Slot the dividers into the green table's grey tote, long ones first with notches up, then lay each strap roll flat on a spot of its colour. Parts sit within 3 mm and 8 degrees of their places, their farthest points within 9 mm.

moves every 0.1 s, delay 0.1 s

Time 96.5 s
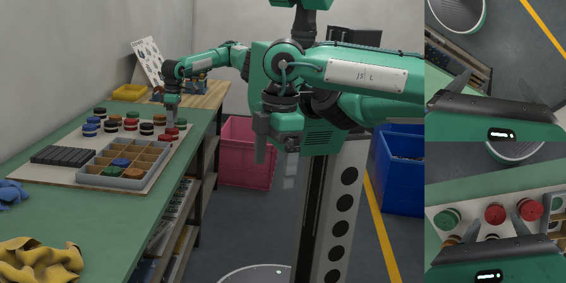C519 R464631660500600500488500401070e521567733 L531582442500600501533501406110e624535430

R501511500
R501507500
R501504500
hold
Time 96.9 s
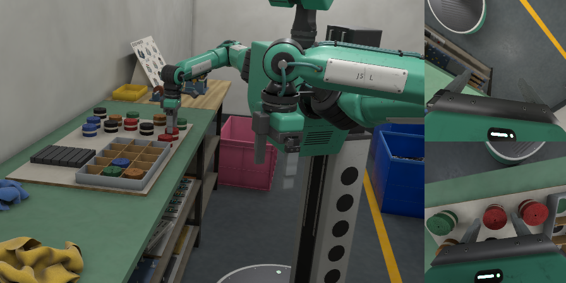C519 R464635660500600500488500401070e520567733 L531582442500600501533501406110e624535430

R501500501501500500500
R501499501501500500460
R501499500500500500460
R501500500500500500460
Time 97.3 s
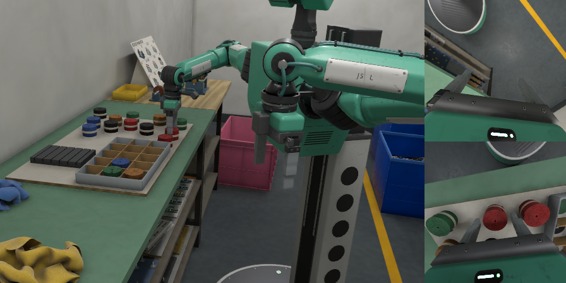C519 R464635660500600501488501401057e520567733 L531582442500600501533501406110e624535430

R500500500500500500490
R500500501500500500490
R501500501500500500490
hold
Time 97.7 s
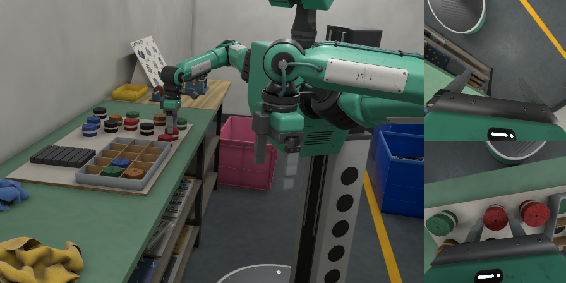C519 R464635660500600501488501401056e520567732 L531582442500600501533501406110e624535430

R501500500
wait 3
R501492500
R500483499
R498470496
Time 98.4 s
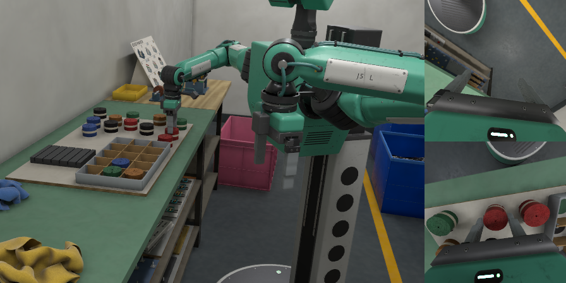C519 R464633660500600501488501401056e520567732 L531582442500600501533501406110e624535430

R496462489499501500500
R488469474500503500500
R480482460500506500500
R476492453500509500500
